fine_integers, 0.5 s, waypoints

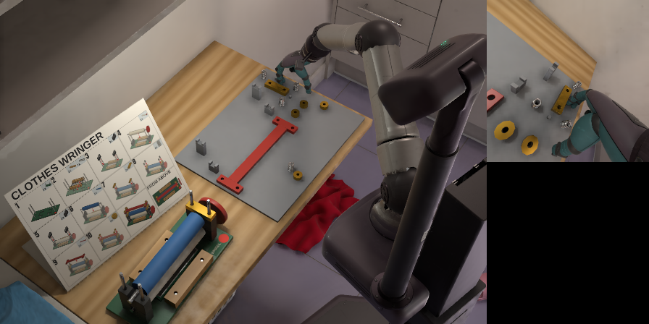R 666 -225 31, -15 -4 -99, 95 28 -16, 82, tips 15 -1 125, 23 95 126, 7 95 125, -10 40 66, -21 39 60. Base. Camera -411 837 1534, 49 -39 -78, -62 -78 0
66614,-22528,3143,-18230,-24298,1918,8168,1451,-147,12490,2305,9499,12567,652,9542,12523,-967,4020,6571,-2149,3886,5969,0,0,0

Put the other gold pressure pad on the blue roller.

66006,-20434,3142,-18202,-24398,1874,8134,1459,-95,12494,2328,9423,12566,674,9500,12522,-972,4022,6578,-2132,3884,5975,-52,7,1
